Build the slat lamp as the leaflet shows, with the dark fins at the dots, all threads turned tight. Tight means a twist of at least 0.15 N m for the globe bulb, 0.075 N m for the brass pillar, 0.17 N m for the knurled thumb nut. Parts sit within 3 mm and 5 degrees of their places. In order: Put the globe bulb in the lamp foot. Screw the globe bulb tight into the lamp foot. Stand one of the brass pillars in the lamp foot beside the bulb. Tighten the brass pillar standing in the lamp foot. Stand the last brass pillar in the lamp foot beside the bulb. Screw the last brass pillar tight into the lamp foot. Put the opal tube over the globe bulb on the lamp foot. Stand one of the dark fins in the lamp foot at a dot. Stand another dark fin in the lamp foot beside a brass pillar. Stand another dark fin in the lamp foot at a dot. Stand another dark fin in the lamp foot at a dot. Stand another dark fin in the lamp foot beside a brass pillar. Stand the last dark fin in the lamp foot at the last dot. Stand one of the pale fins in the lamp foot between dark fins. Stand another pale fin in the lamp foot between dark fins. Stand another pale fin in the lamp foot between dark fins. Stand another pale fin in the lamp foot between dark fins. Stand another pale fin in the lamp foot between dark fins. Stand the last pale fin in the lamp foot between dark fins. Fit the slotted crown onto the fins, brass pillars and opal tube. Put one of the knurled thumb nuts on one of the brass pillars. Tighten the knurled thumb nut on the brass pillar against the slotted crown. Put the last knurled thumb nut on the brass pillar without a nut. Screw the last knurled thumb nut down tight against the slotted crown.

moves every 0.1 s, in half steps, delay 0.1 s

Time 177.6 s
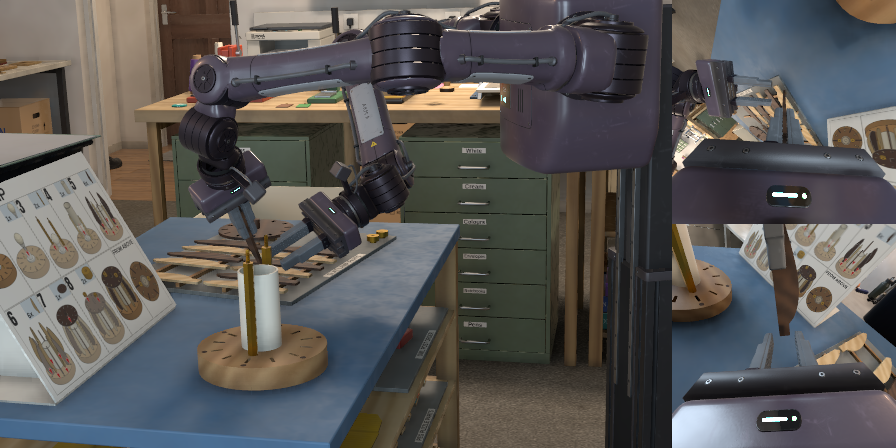C513 R474617688417542465448460575031e514546780 L465602674518581556417542465004e525529610

hold
hold
R502500506498500499500 L507498494499504504500
R498500515494502495500e523516535 L511498486498512509500
R494500535488508487500e544522564 L518496476494526516500
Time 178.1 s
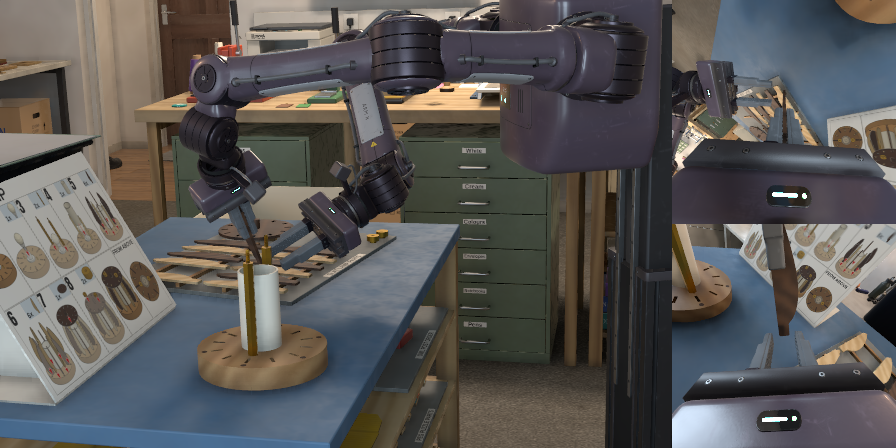C513 R474617689417542464448461576031e514546781 L465602673517582555416541466004e525529609

R487502554482512480500e556510577 L525496465490540524500
R480504566478514475500 L535496454490552528500
R475508572479518471500 L541496448488560529500
R473510572480520468500 L544496445488562529500
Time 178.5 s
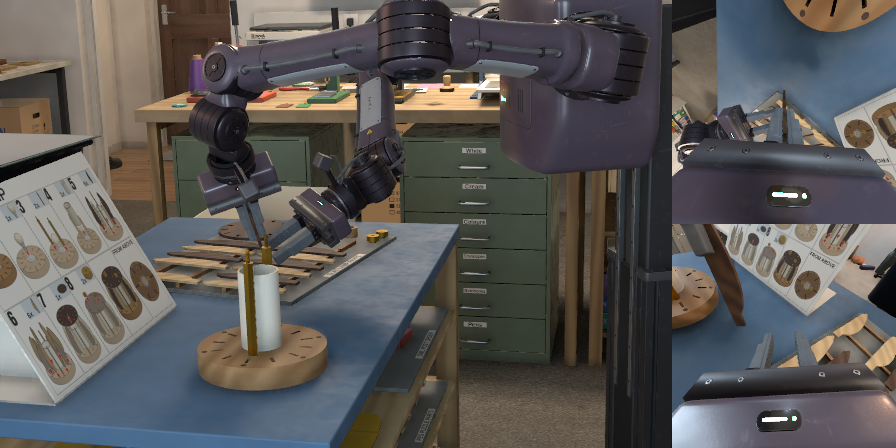C513 R470618699420549465450478584031e525548797 L470601666518587545404525490004e527522605

R471512573484522465500 L546498445489562526500
R471516573489526462500 L551498445490562524500e525456480
R475514570492530459500 L553500447492564521500e528454481
R480512566495532456500 L553500447492564521500
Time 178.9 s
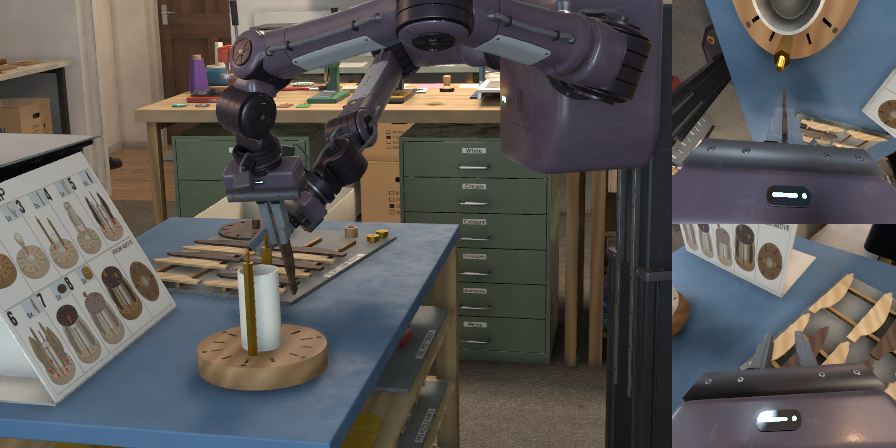C513 R463621716430565471463501593031e535545806 L480601654517594529407506536004e533512599

R482510568497534455500 L553502447489562520500
R486508567499534454500 L549502448489562520500e529484473
R490504564501536454500 L545502449487564520500e530492468
R491504561503536453500 L535502450485560521500e526500469
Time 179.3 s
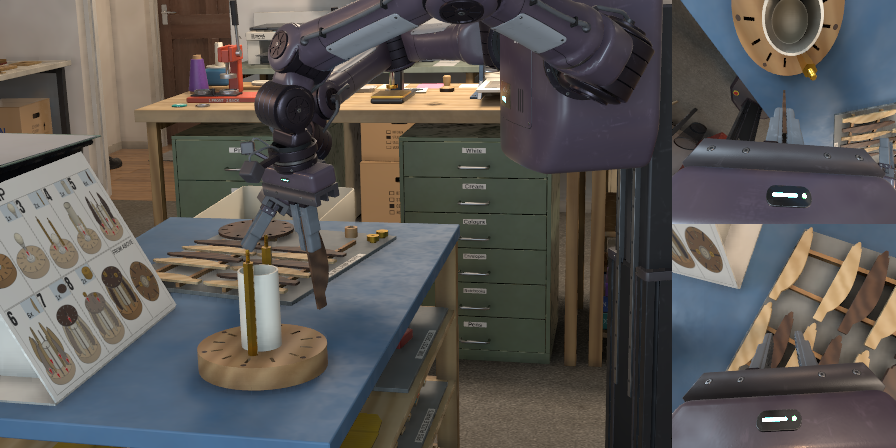C513 R458623731450585484490513599031e532542804 L491602643512598514435497576004e541505592

R490504559503538453500e453482455 L522504454487552519500e520498477
R488506558504538457500e452480450 L500506465489538512500e507496494
R487508556503536460500e451486446 L479508473492524507500
R489510547502532466500e457490446 L467508480497512503500e484514509
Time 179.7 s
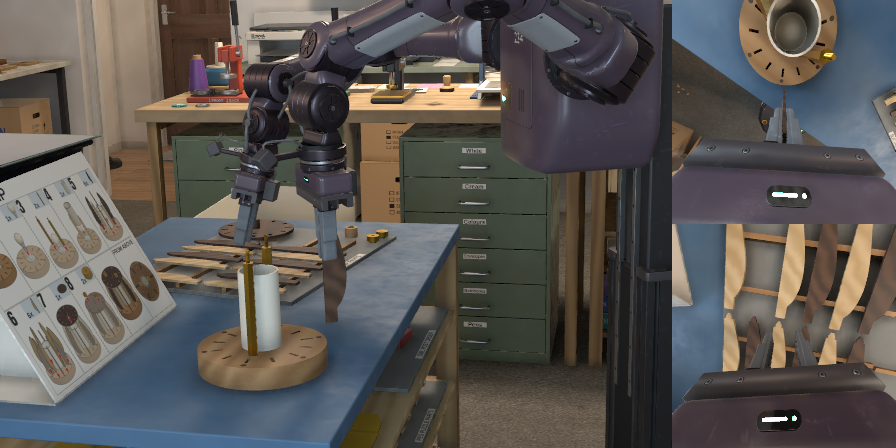C513 R456624745479598496523509597031e524538796 L495603633501600502469499595004e547504587

R490506536503526474500e463488451 L465506487e481524506
R494502523504516484500e474490462 L475504493e483518507
R499498511502506493500e484492473 L489502497
R504498505501502498500 L499498498
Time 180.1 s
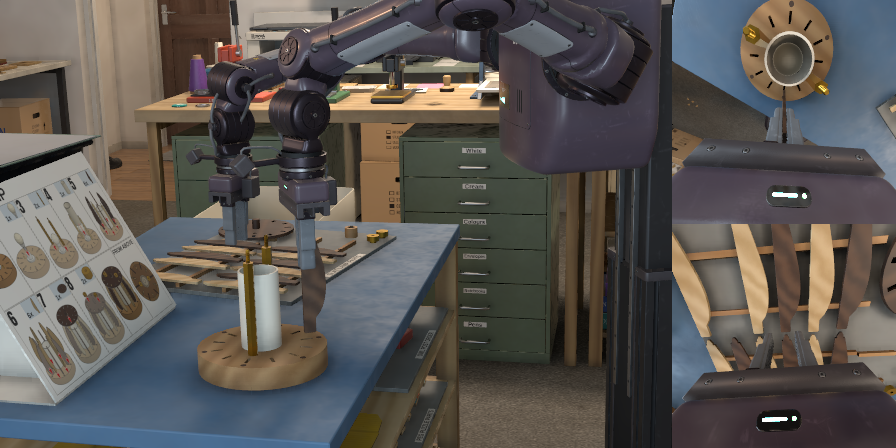C513 R453626753499600499543501590031e517535787 L487605630501600500474500597004e544507588

hold
hold
hold
hold
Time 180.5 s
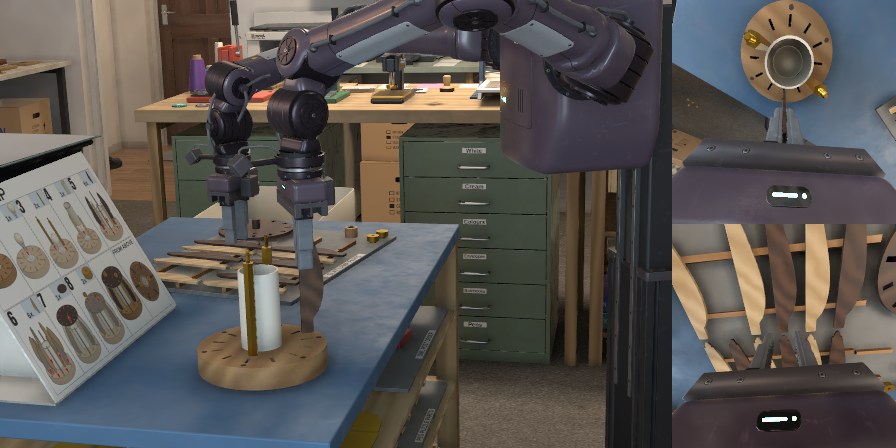C513 R453626754500600500544500590031e516535786 L487604630500600500474500597004e544507588

hold
L502498499
hold
hold
L502500499
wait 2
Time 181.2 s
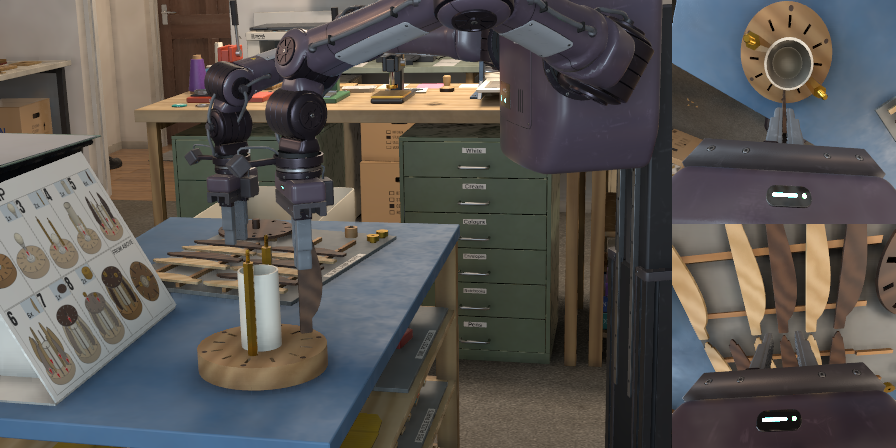C513 R453626754500600500544500590031e516535786 L487605630500600500474500597004e543507589

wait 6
L502502499
L502504499
L504506499
L504508499
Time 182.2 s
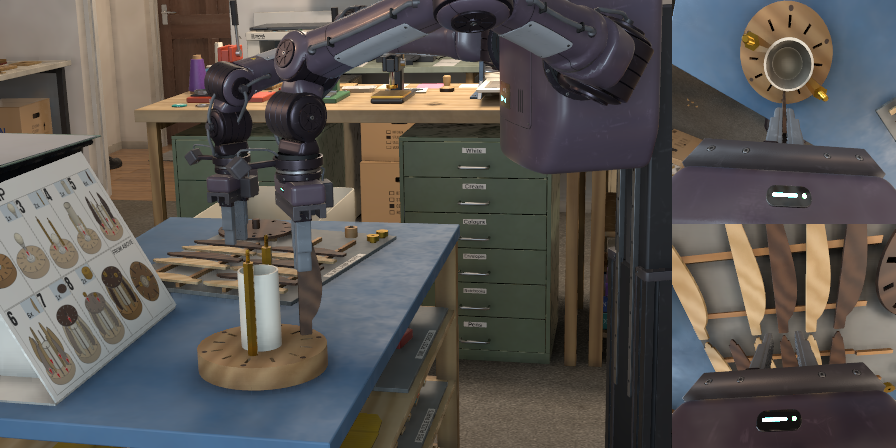C513 R453626754500600500544500590031e516535786 L487605630500600500474500597004e543508589

L504510499
L502510499
L502508499
L502510499
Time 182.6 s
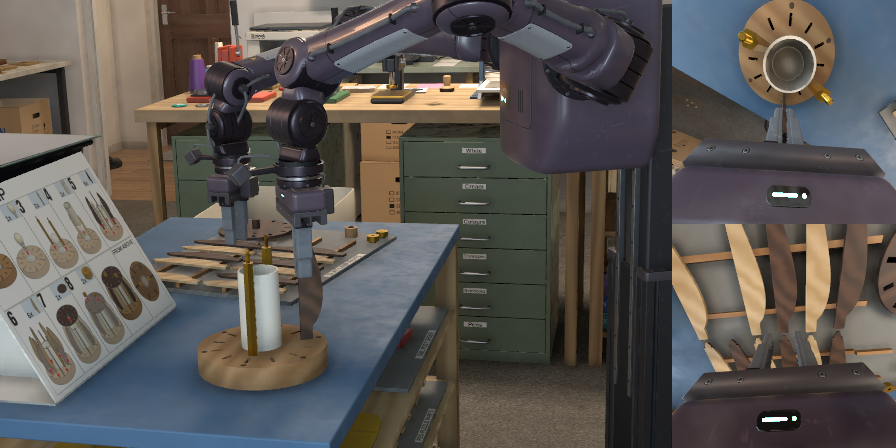C513 R453626754500600500544500590031e516535786 L487608630500600500474500597004e543509588

L502510499
L502510499
L504508499
L504508499
